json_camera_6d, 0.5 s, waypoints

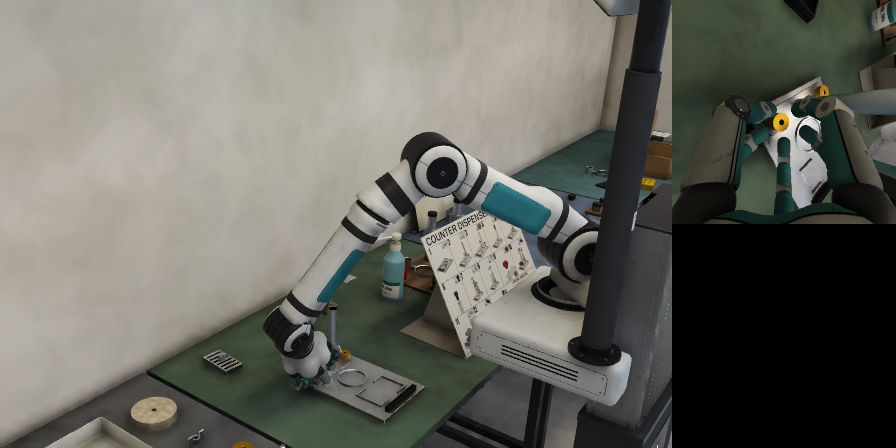R -43 309 1647, 20 46 87, 94 15 -29, 40, tips 0 -28 147, 27 -9 146, 17 23 146, -17 23 147, -26 -8 146. Base. Camera 943, 3 -93 -37
{"arm": {"position": [-0.043, 0.309, 1.647], "rotation": [0.267, -0.877, 0.399, 0.944, 0.154, -0.293], "gripper": 0.040, "thumb": [0.000, -0.028, 0.147], "index": [0.027, -0.009, 0.146], "middle": [0.017, 0.023, 0.146], "ring": [-0.017, 0.023, 0.147], "little": [-0.026, -0.008, 0.146]}, "base": [0.000, 0.000, 0.000]}

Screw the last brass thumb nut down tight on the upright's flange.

{"arm": {"position": [-0.039, 0.305, 1.656], "rotation": [0.482, -0.829, 0.283, 0.854, 0.374, -0.361], "gripper": 0.041, "thumb": [0.000, -0.028, 0.147], "index": [0.027, -0.009, 0.147], "middle": [0.018, 0.023, 0.146], "ring": [-0.016, 0.022, 0.146], "little": [-0.027, -0.009, 0.146]}, "base": [0.000, 0.000, 0.000]}
